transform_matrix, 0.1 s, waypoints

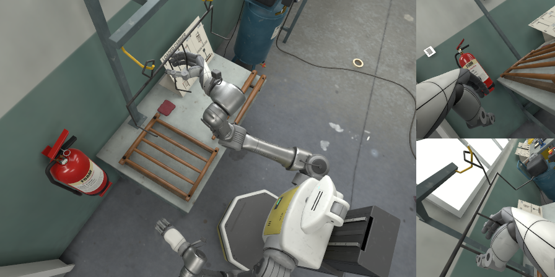R 741 -117 731, 93 35 -12, 33 -93 -16, 43, tips 13 15 132, 25 78 134, 8 71 134, -10 76 129. L 534 299 103, 56 -10 -82, -81 14 -57, 46, tips 13 -20 134, 25 -82 135, 7 -82 135, -11 -82 131. Base. Camera 418 316 1373, 13 -38 -92, -86 -50 9
right matrix: 0.172 0.326 0.930 0.741 -0.110 -0.931 0.347 -0.117 0.979 -0.162 -0.124 0.731; gripper: 0.043; thumb: 0.013 0.015 0.132; index: 0.025 0.078 0.134; middle: 0.008 0.071 0.134; ring: -0.010 0.076 0.129
left matrix: -0.175 -0.808 0.563 0.534 -0.985 0.141 -0.104 0.299 0.004 -0.573 -0.820 0.103; gripper: 0.046; thumb: 0.013 -0.020 0.134; index: 0.025 -0.082 0.135; middle: 0.007 -0.082 0.135; ring: -0.011 -0.082 0.131
base: 0.000 0.000 0.000

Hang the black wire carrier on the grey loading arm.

right matrix: 0.163 0.328 0.931 0.751 -0.111 -0.931 0.347 -0.116 0.980 -0.160 -0.116 0.722; gripper: 0.028; thumb: 0.001 0.053 0.123; index: 0.024 0.064 0.131; middle: 0.008 0.070 0.133; ring: -0.010 0.072 0.128
left matrix: -0.186 -0.802 0.568 0.534 -0.982 0.153 -0.107 0.299 -0.001 -0.577 -0.816 0.103; gripper: 0.045
base: -0.001 0.001 0.000
